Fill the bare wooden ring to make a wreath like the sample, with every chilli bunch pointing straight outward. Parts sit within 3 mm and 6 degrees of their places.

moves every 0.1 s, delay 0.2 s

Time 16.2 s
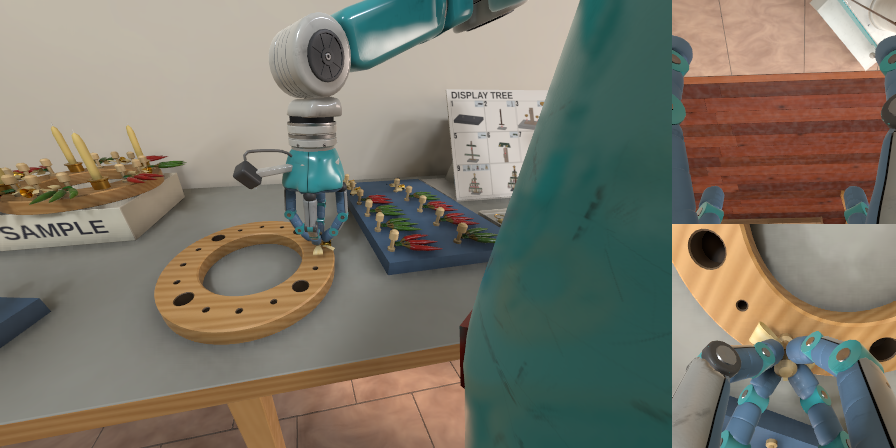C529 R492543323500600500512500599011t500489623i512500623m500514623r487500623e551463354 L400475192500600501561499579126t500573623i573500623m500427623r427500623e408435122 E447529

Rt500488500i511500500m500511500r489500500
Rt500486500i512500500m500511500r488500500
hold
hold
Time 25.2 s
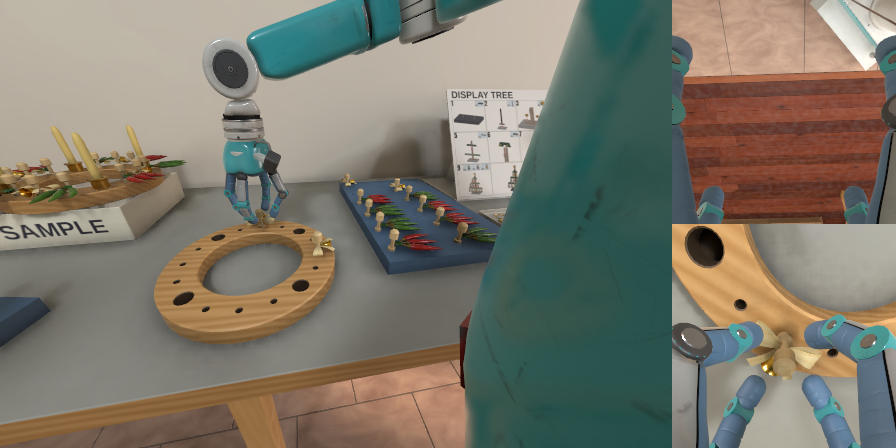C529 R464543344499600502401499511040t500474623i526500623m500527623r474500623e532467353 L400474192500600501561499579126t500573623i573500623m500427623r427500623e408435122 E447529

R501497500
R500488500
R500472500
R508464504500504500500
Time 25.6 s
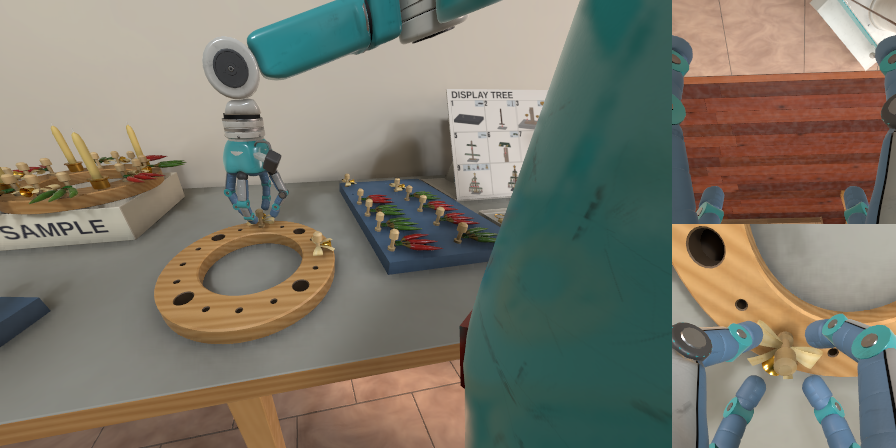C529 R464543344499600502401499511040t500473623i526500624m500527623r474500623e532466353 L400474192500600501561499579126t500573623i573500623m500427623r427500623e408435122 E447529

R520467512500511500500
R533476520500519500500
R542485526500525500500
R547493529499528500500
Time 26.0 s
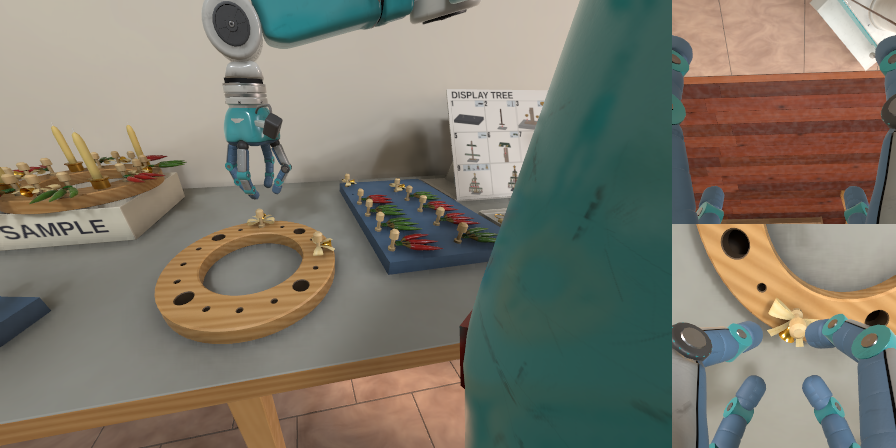C529 R472529349499600502404499527040t500473623i527500624m500527623r474500623e543459354 L400474192500600501561499579126t500573623i573500623m500427623r427500623e408435122 E447529

R549497531499528500500e545490495
R549499531500528500500
R548500530500528500500
R549501530500528500500
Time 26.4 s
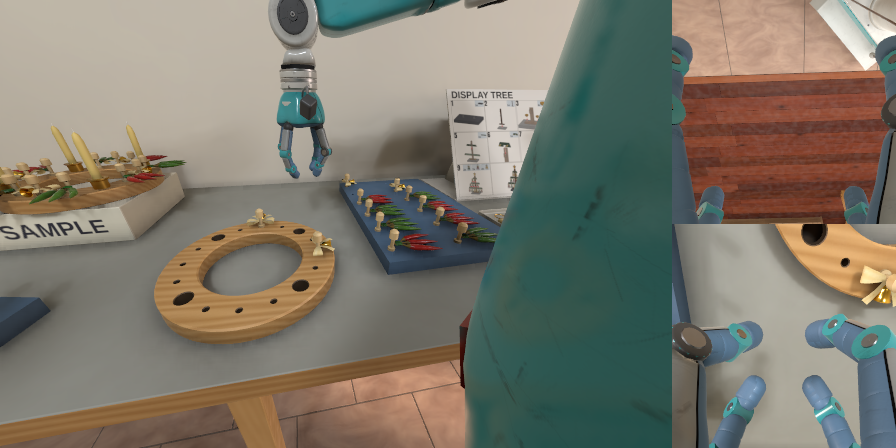C529 R490527360499600501420499560040t500473623i527500624m500527623r474500623e562456351 L400474192500600501561499579126t500573623i573500623m500427623r427500623e408435122 E447529

R549500531500528499500
R549501530500529499500
R548502530500529500500
R547503530500527500500
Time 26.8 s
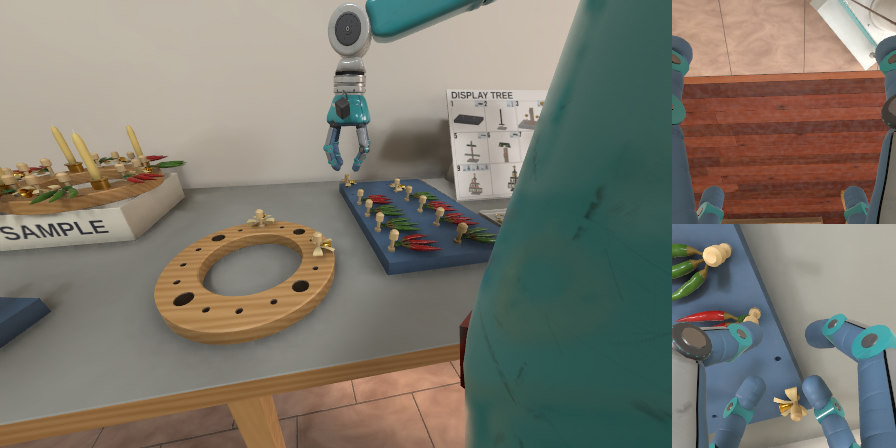C529 R514528375500600501457499590040t500473623i527500624m500527623r474500623e577454346 L400475192500600501561499579126t500573623i573500623m500427623r427500623e408435122 E447529

R545505528500526500500
R539508524500523500500
R532511520500518500500
R522512514500513500500
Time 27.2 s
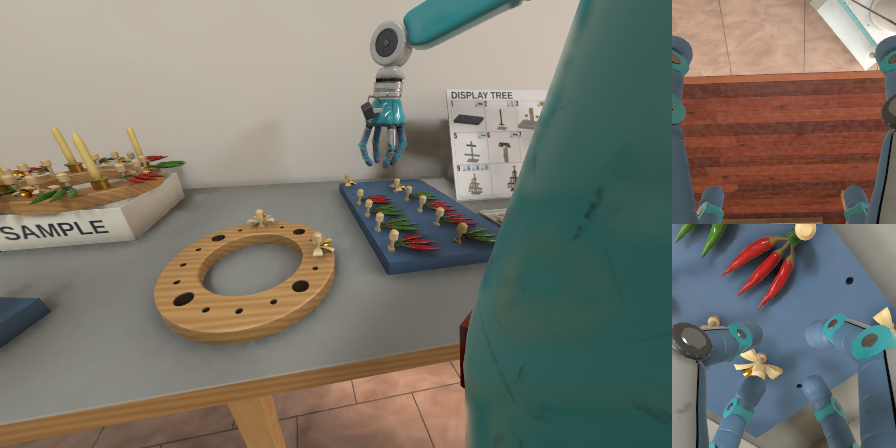C529 R531530386500600501492499600040t500473623i527500624m500527623r474500623e585453342 L400475192500600501561499579126t500573623i573500623m500427623r427500623e408435122 E447529

R513512508500508499500
R506509503
hold
hold
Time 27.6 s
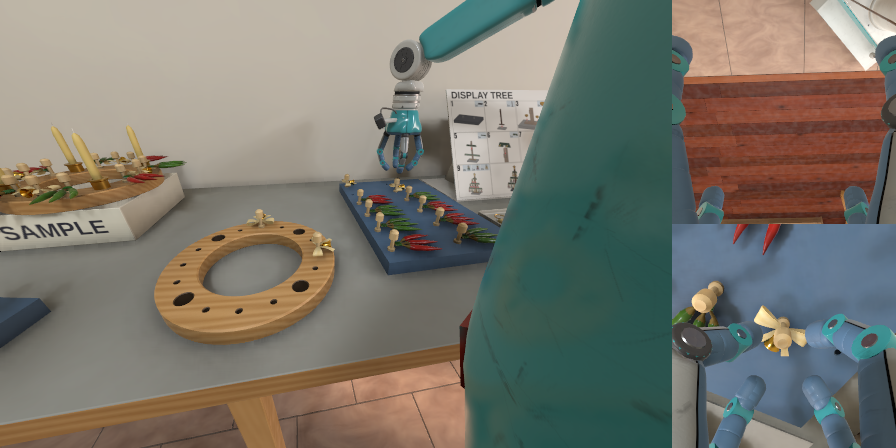C529 R540536391501600500509500600040t500473623i527500624m500527623r474500623e585454343 L400475192500600501561499579126t500573623i573500623m500427623r427500623e408435122 E447529

hold
R500504499500500501500t500505500i494500500m500494500r505500500
R500509499
R501512500t500505500i494500500m500494500r505500500
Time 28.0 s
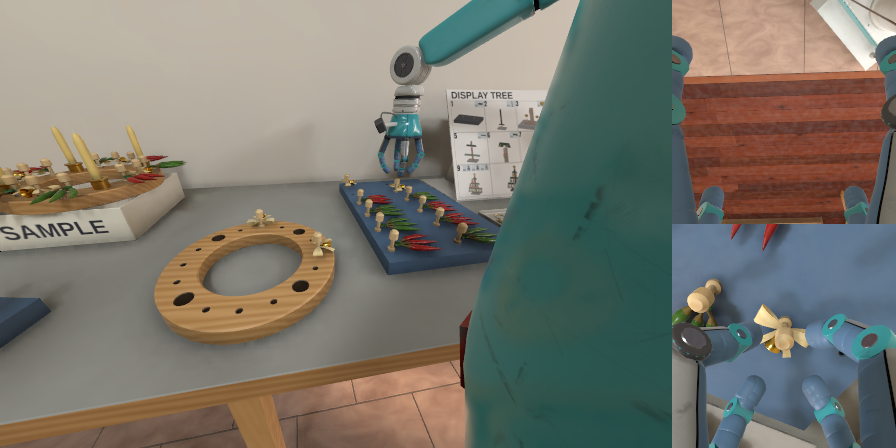C529 R540537391500600500509500600040t500474623i526500624m500527623r474500623e585454343 L400475192500600501561499579126t500573623i573500623m500427623r427500623e408435122 E447529

R501512500t500505500i494500500m500494500r505500500
R501509500t500505500i494500500m500494500r505500500
R500506500t500505500i494500500m500494500r505500500
R500503499t500505500i494500499m500494499r505500500
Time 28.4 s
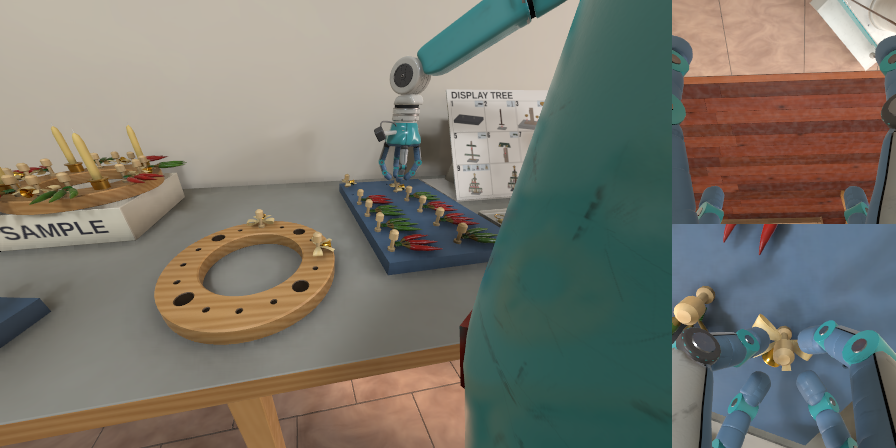C529 R540542391500600500509500600024t500481623i518500624m500518624r480500623e584456344 L400475192500600501561499579126t500573623i573500623m500427623r427500623e408435122 E447529

Rt500505500i494500499m500494499r505500500
Rt500505500i494500500m500494500r505500500
Rt500505500i495500500m500495500r505500500
Rt500501500m500500499r506500500
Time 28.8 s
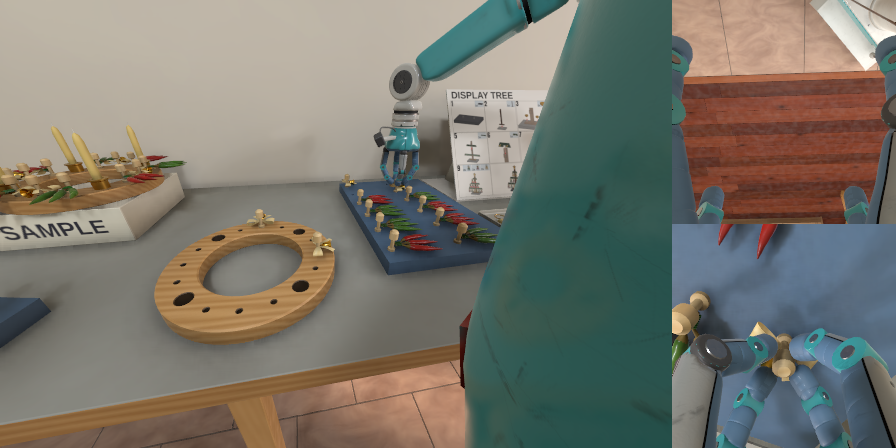C529 R540544391500600500509500600013t500487623i512500623m500513623r485500623e583456344 L400475192500600501561499579126t500573623i573500623m500427623r427500623e408435122 E447529

Rt500503498i495500497m500495497r505500498
Rt500508495i488500493m500487493r511500493
Rt500513493i482500489m500481490r517500489
R500495500t500511494i484500490m500484491r515500490
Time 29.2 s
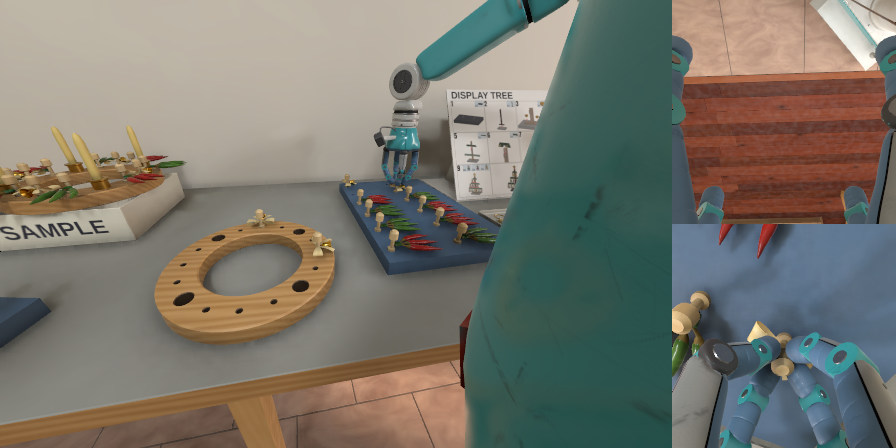C529 R540543391500600500509500600010t500488623i511500624m500512623r487500624e583456344 L400475192500600501561499579126t500573623i573500623m500427623r427500623e408435122 E447529

R500477500r515500491
R499459498500498500500
R490459491500490500500i485500491
R478470483500480500500
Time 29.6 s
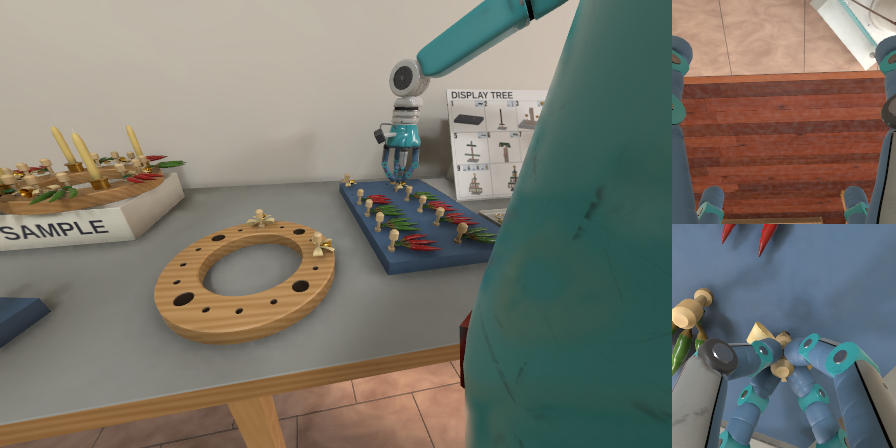C529 R540535391500600500507500600008t500489623i510500623m500511623r488500623e586453342 L400474192500600501561499579126t500573623i573500623m500427623r427500623e408435122 E447529

R469482476500471500500
R463490470500466500500
R461495468500464500500e486499507
R461497468499464500500
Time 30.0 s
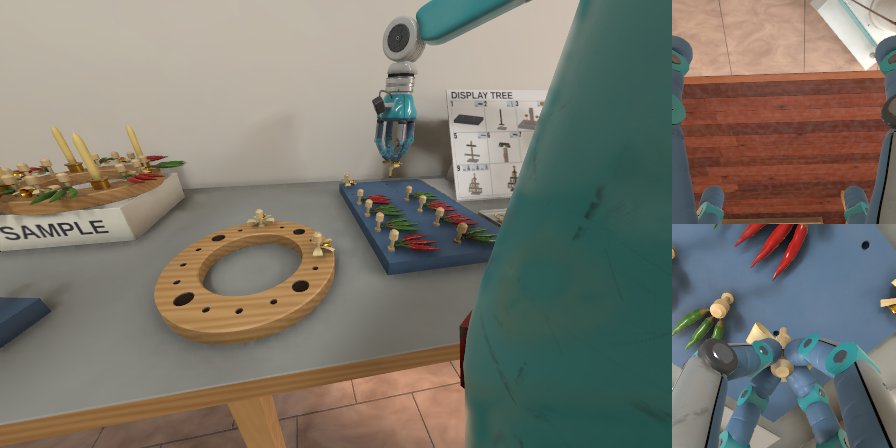C529 R529526383500600501475499597008t500489623i510500623m500511623r488500623e585452342 L400475192500600501561499579126t500573623i573500623m500427623r427500623e408435122 E447529

R461497469499464501500
R462498469500464500500
R462500469500464500500
R461502468499464501500
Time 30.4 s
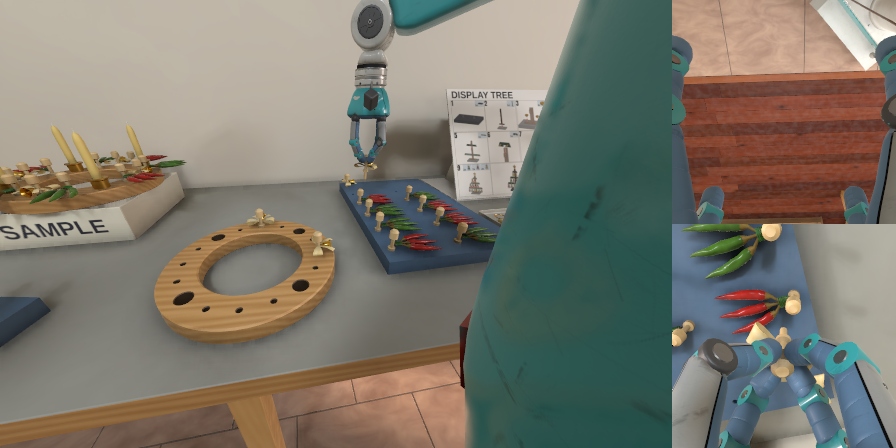C529 R510525368500600501423500564008t500489623i510500623m500511623r488500623e576452346 L400474192500600501561499579126t500573623i573500623m500427623r427500623e408435122 E447529

R461502468500463501500
R461501468500463500500
R461500469500464500500
R462500469500464501500
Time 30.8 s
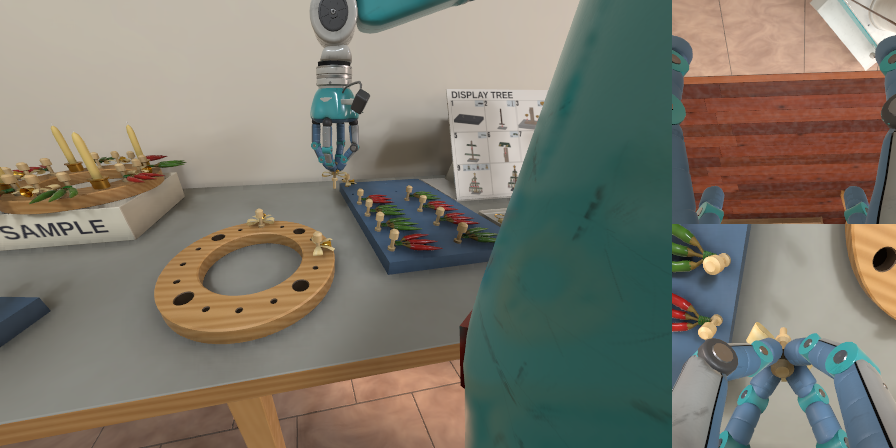C529 R495526356500600500402500520008t500489623i510500623m500511623r488500623e563455351 L400474192500600501561499579126t500573623i573500623m500427623r427500623e408435122 E447529

R462501468500464501500e459505504
R461500468500464500500e457505502
R461500469500464500500e455506499
R462501469500464500500e455507496
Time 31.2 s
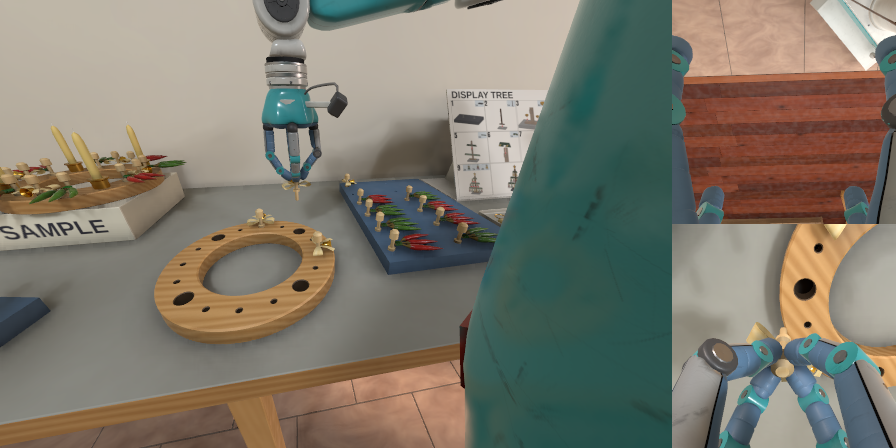C529 R477527342499600500406500466008t500489623i510500623m500511623r488500623e545458354 L400474192500600501561499579126t500573623i573500623m500427623r427500623e408435122 E447529

R462501469500464501500e455508493
R462502469500464501500e455508490
R463504470500465500500e455509487
R466507472500467500500e460509486
